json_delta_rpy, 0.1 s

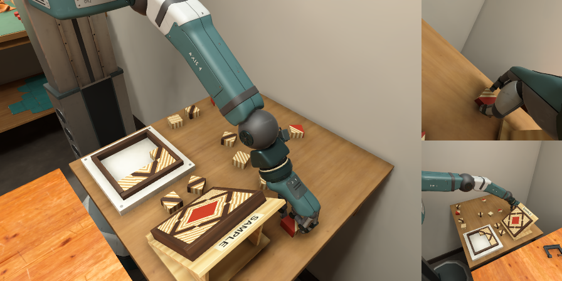R 808 0 24, 0 3 -100, 100 -7 0, 21, tips 15 21 124, 16 71 126, 6 45 64. Base. Camera 913 -381 575, -51 54 -67, 73 68 0

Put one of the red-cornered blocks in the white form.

{"arm": {"rotation": {"roll": -2.2, "pitch": 0.0, "yaw": 3.2}, "grip": 0.06}}
